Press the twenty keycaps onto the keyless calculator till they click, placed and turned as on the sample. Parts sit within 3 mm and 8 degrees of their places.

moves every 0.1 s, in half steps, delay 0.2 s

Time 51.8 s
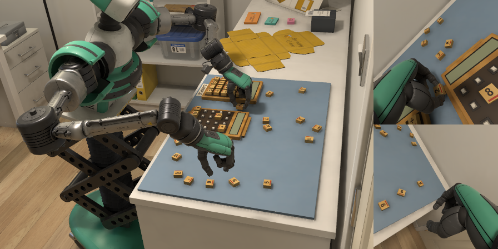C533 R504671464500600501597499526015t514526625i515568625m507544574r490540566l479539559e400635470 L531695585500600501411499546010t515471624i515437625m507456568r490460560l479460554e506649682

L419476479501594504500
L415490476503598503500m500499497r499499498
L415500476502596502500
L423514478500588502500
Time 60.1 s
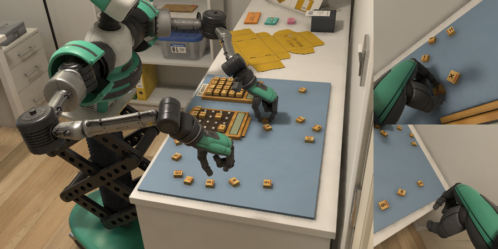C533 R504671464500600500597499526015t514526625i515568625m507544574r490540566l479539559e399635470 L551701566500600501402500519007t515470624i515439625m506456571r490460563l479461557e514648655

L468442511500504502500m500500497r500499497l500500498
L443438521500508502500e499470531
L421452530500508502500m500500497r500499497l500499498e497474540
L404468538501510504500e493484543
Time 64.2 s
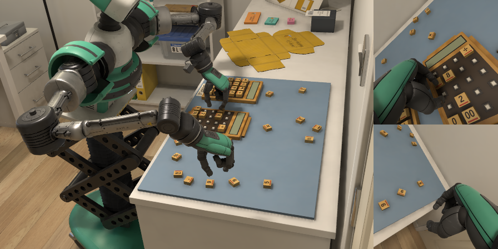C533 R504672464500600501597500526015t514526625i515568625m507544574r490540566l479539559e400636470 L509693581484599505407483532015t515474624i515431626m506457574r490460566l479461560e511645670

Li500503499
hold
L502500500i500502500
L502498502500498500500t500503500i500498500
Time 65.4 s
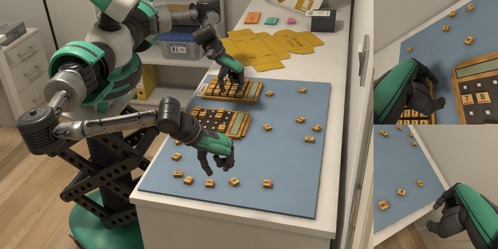C533 R504671464500600501597499526015t514526625i515568625m507544574r490540566l479539559e400636470 L526683590487599499401487494019t515477624i515429626m506457574r490460566l479461560e511641674

L602516561506438490500e501504496
L597524556506442490500e505508487
L582532547506448492500e508512480
L568540538505454493500e507514478
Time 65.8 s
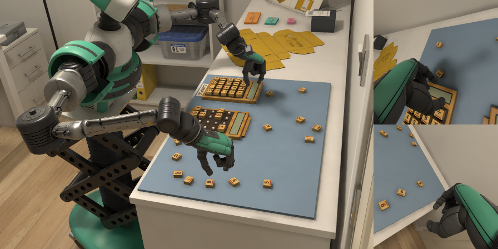C533 R504671464501600500597499526015t514526625i515568625m507544574r490540566l479539559e399635470 L548685603495600497413494451019t515477624i515429626m506457574r490460566l479461560e510640675

L545546527505464495500
L526546517503476495500
L512530508502488498500
hold
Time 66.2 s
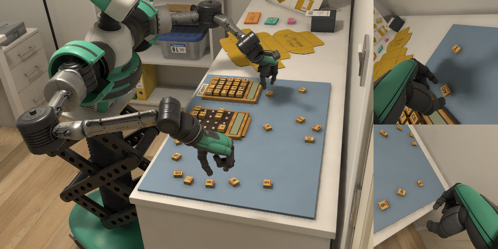C533 R504671464500600500597499526015t514526625i515568625m507544574r490540566l479539559e399635470 L561693611499600500432499427019t515477624i515429626m506457574r490460566l479461560e511643671

hold
hold
hold
L498512498502500498500
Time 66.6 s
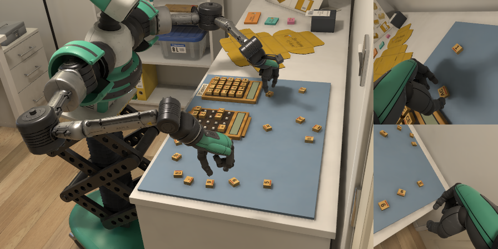C533 R504671464500600500597499526015t514526625i515568625m507544574r490540566l479539559e399635470 L562696611499600500434499425019t515477624i515429626m506457574r490460566l479461560e511645670

L498522498
L498526498
L498520500t500497500i500503500
L500512500t500495500i500506500
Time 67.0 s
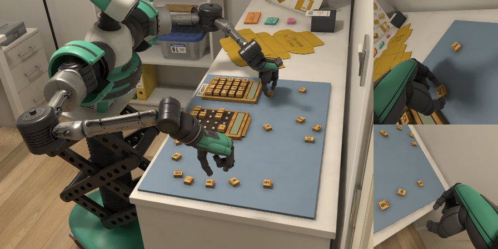C533 R504671464500600500597499526015t514526625i515568625m507544574r490540566l479539559e399635470 L562699611500600501434501425019t515477624i515429626m506457574r490460566l479461560e511646670

L500504500
Lt500496500i500506500
Lt500496500i500506500
Lt500499500i500503499
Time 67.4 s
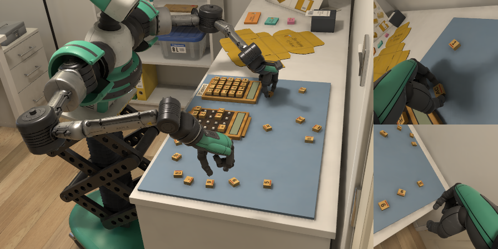C533 R504671464500600500597499526015t514526625i515568625m507544574r490540566l479539559e399635470 L561701611500600500434501425012t515473624i515434626m506457574r490460566l479461560e511647669

Lt501494498i501508497m500500499r500500499l500500499
Lt501488497i502512496m500500497r500500497l501500497
Lt502485496i502513496
Lm500500497r500500497l501499497
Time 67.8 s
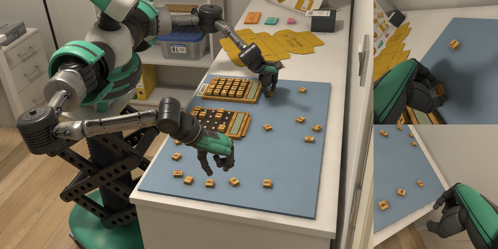C533 R504671464500600500597499526015t514526625i515568625m507544574r490540566l479539559e399635470 L561701611500600500434501425011t515473624i515437625m506457573r490460565l478461559e511647669

L498498500500502500500i502513496m500500497r500500497l501500497
L495484497500512500500m500500497
L492470494500526500500t501486496m500500497r500500497l500500498
L485464487500540500500
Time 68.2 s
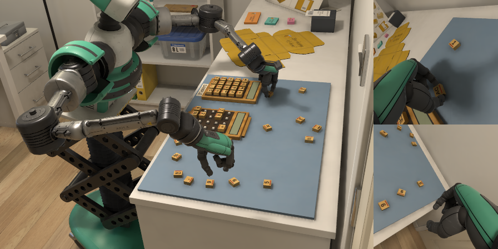C533 R504671464500600500597499526015t514526625i515568625m507544574r490540566l479539559e399635470 L561701611500600501433501426010t515472624i515437625m506457569r490460561l479460555e511647670

L478466483498552502500m500500497r500499497l500500498e489478535
L470472476498562502500e485478542
L463474472500570502500m500500497r500499498l500499498
L458478467500578502500
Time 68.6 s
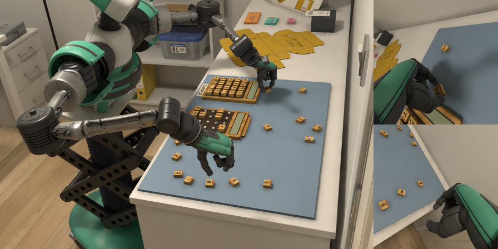C533 R504671464500600501597499526015t514526625i515568625m507544574r490540566l479539559e400635470 L558694608500600500413500450010t515472624i515437625m506457566r490460559l479460553e510644675

L454480461498584502500
L450486458498588502500m500499499r500499499l500499499
L447490457498592502500e477490536
L445492455501596504500
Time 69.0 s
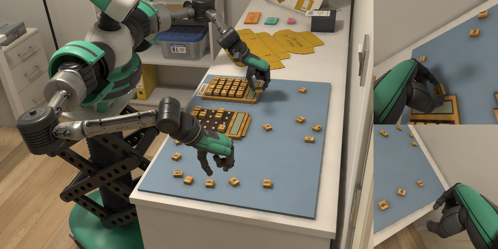C533 R504671464500600501597499526015t514526625i515568625m507544574r490540566l479539559e400635470 L549690600499600501400499506010t515472624i515437625m506457564r490459557l478459552e506641684

L445494455501596504500m500499499r499499499
L445500455499596504500
L447502457498594502500
L450506458500590502500
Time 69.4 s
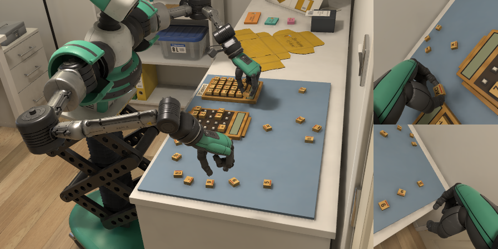C533 R504671464500600500597499526015t514526625i515568625m507544574r490540566l479539559e399635470 L537688591499600503427497568010t515472624i515437625m506455563r490458556l478459551e502640689

L452508462500584502500e516504478
L458510467501576504500e520504469
L465512471501570504500
L470514474500560502500
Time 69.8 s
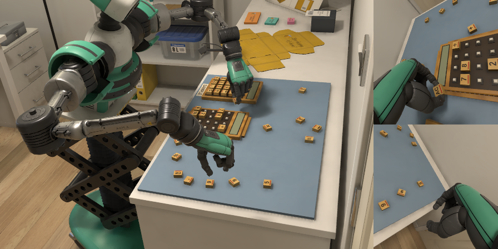C533 R504671464500600500597499526015t514526625i515568625m507544574r490540566l479539559e400635470 L527690582501600504481496598011t515472624i515437625m507455562r490458556l478459551e504641686

L475516481500550500500
L483516487500540500500
L490516494500530502500
L497512497500516502500
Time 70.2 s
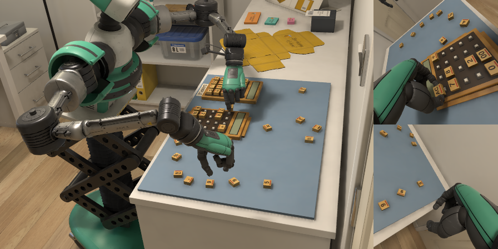C533 R504671464500600500597499526015t514526625i515568625m507544574r490540566l479539559e400636470 L521693578502600505522495597011t515471624i515437625m507455562r490458556l478459551e508644680

hold
hold
L498498502
hold
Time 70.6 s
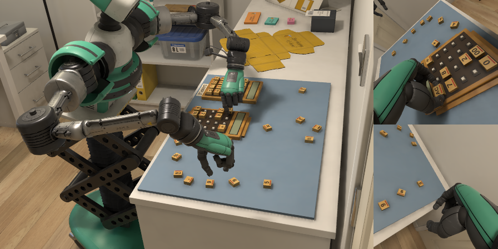C533 R504671464500600500597499526015t514526625i515568625m507544574r490540566l479539559e400636470 L521695577501600505532495595011t515471624i515437625m507455562r490458556l478459551e509646677

L498502500500500498500
L498506500t501489497i502510497r500499500
L498508500t500496499i500503499r500499500
Lt500501500i500499500r500501500
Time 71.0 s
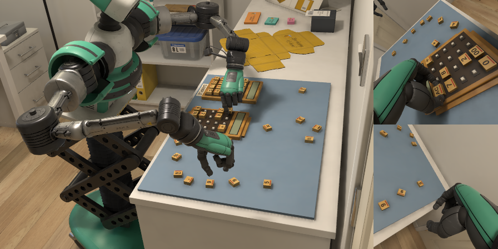C533 R504671464500600500597499526015t514526625i515568625m507544574r490540566l479539559e400635470 L520695577502600504532495595011t515472624i515437625m507455562r490458556l478459551e509646677

L500502500i500499500r500501500
Lt500502500i500499500
Lt500502500i500498500
Lt500503500i500497500
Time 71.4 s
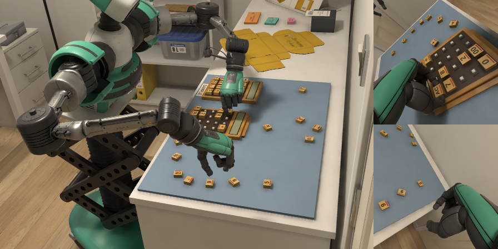C533 R504671464500600500597499526015t514526625i515568625m507544574r490540566l479539559e400635470 L520696577502600504532495595013t515473624i515435625m507455562r490458556l478459551e509646677

L500488500502500500500m500500501
L500478502505500497500i500498500m500501505r500502503l501502503
L505476511511500495500m500501506r500501506l501502505
L507482521515500495500i500499500m500500506r500501505l500501504
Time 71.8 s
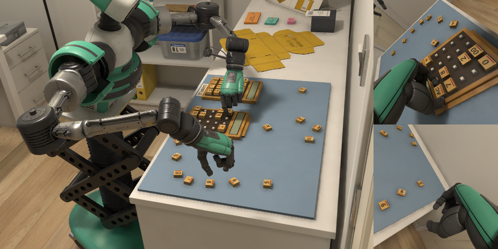C533 R504671464500600500597499526015t514526625i515568625m507544574r490540566l479539559e400636470 L520695577502600505532494595017t515476624i515432625m506455563r490458556l478459551e509646677

L508492525514500497500m500499504l500500502
L507498521512500497500m500499503r500500502l500500502e500484502
L505504513r500500502
L501506504m500500502r500500502
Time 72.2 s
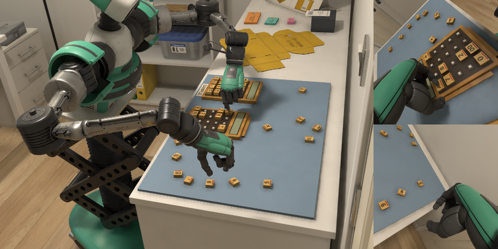C533 R504671464500600500597499526015t514526625i515568625m507544574r490540566l479539559e400635470 L522692581505599514531485594018t515476624i515430625m507455570r490460561l478460555e509643676

L500514500r500500502l501500502
L500518500m500500502r500500502
L500522502r500500502
L501526504i499497501m500501501r500500502l500500501
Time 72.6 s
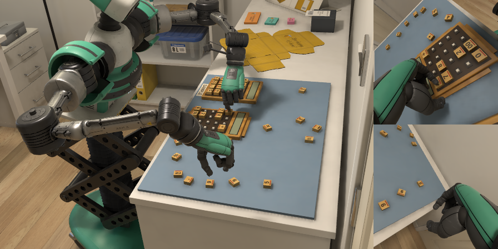C533 R504671464500600500597499526015t514526625i515568625m507544574r490540566l479539559e400635470 L522693582506599516531483593018t515476624i515432625m507455572r490460564l479461558e509642676

L501526506m500501501l500500501
L504522507i499494502
L504508507i499492502m500500501
L504492507
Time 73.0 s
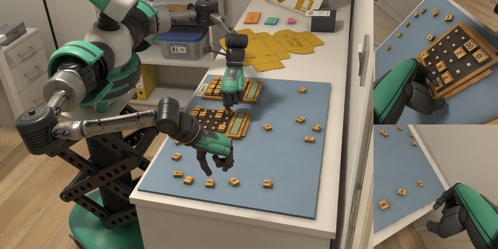C533 R503671464501600501597499526015t514526625i515568625m507544574r490540566l479539559e399635470 L522694581506599514531484594016t515476624i515435624m507456573r490460566l479461559e509643676

L500480502i499492502
L499470496
L497476495i500501500
L498490498i500504499
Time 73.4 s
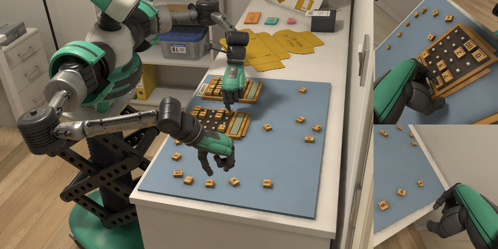C533 R504671464500600500597500526015t514526625i515568625m507544574r490540566l479539559e400636470 L522691582506599516531483593020t515476624i515427626m507456574r490460566l479461559e509642677

hold
hold
L514486497500492500500t500499500i500502500
L529472491498480500500t501496499i501505499r500500499
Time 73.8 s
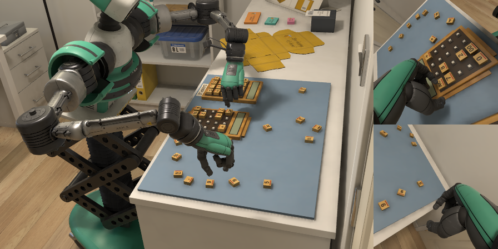C533 R504671464500600500597499526015t514526625i515568625m507544574r490540566l479539559e399635470 L522689582506598516531483593019t515476624i515429626m507456574r490460566l479461559e510641676

L551468482494468501500t500499500i500501500r500501500
L572476475492460502500r500501500e507486484
L594484471492454500500r500500501e510486473
L607490466491448498500r500499500e512492464
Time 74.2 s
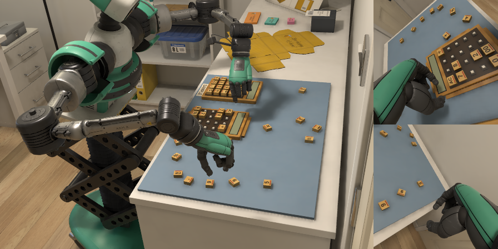C533 R504671464500600500597499526015t514526625i515568625m507544574r490540566l479539559e399635470 L530684579502599514516485598015t515474624i515432625m507456574r490460566l479461559e510640675

L616498461491444498500e514498454
L620506461491442496500e515500447
L617516463491444496500e514502444
L609524465490446494500e512506442
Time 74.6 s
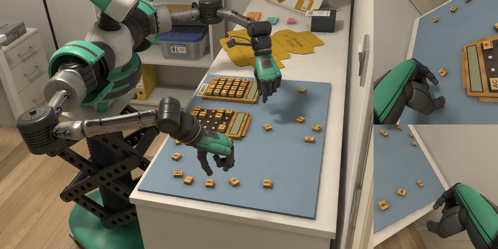C533 R504671464500600500597499526015t514526625i515568625m507544574r490540566l479539559e399635470 L552683572498600509478491597017t515475624i515431625m507456574r490460566l479461559e513638667

L593532469492452494500e508510445
L576540475494460493500e505512450
L552548484497468495500
L533548491497476495500
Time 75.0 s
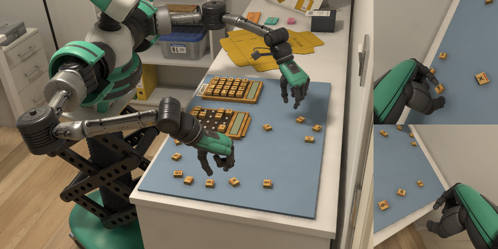C533 R504671464500600500597499526015t514526625i515568625m507544574r490540566l479539559e400636470 L573688565498600502445497583017t515475624i515431625m507456574r490460566l479461559e515639655

L513532495
L504512499
hold
hold
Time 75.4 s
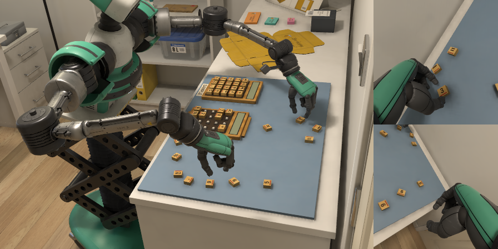C533 R504671464500600500597499526015t514526625i515568625m507544574r490540566l479539559e400636470 L580696563500600500434500575017t515475624i515431625m507456574r490460566l479461559e515642649

L500512500500498500500
L500524500
L500528500500498498500
L500522500t500498500i500503500
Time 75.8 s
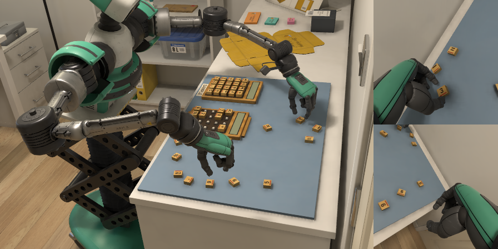C533 R504671464500600500597499526015t514526625i515568625m507544574r490540566l479539559e400636470 L580697563500600500433500574017t515475624i515431625m507456574r490460566l479461559e515643649

L498512500t500496500i500506500
Lt500496500
L500500500t500496500i500506500
Lt500497500i501506500
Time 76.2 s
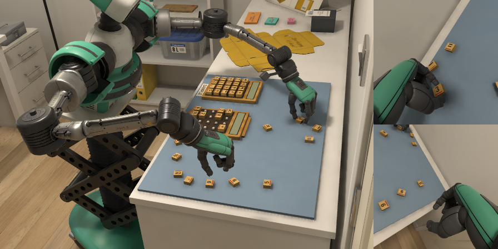C533 R504671464500600500597499526015t514526625i515568625m507544574r490540566l479539559e400636470 L580701563501600500433501574012t515473624i515435626m507456574r490460566l479461559e515645649

Lt500499500i501506500
Lt501496499i501505498
Lt501490497i502510496m500500497r500500497l500500498
Lt501485496i502513495l501500497
